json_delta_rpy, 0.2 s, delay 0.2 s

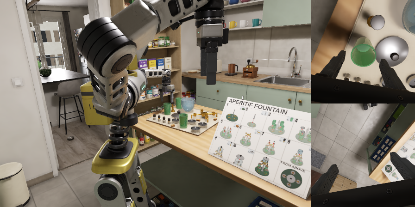R 330 -289 462, 0 0 -100, 0 100 0, 110. L 173 693 115, 0 0 -100, 90 -43 1, 72. Base. Camera 251 -840 555, -10 95 -29, 99 9 -5

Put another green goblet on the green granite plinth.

{"left": {"position": {"x": 0.5, "y": -0.6, "z": -11.8}}}
